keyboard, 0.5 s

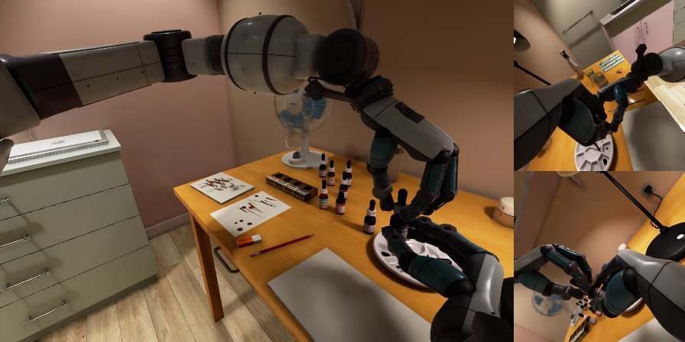R 223 266 315, -25 0 97, 97 0 25, 19, tips 21 37 153, 33 76 155, 9 76 154. L 218 220 326, 1 100 -3, -71 2 71, 13, tips 21 -38 153, 34 -70 155, 9 -73 154. Base. Camera 410, -3 40 91, 100 7 0

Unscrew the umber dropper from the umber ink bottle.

R> x15 L> x13 thumb 0 -1 0 index 0 1 0
